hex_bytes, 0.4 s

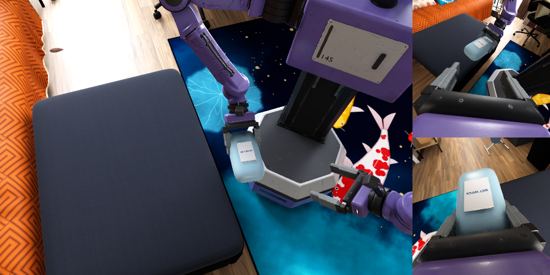R 143 941 475, 15 58 -80, -98 0 -18, 88. L 334 784 298, -64 54 55, 66 2 75, 94. Camera 1592, 2 88 48, 100 -2 0

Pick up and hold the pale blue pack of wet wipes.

A754A79EFADA80E6022B26CC8BA82F6D57CA89B000
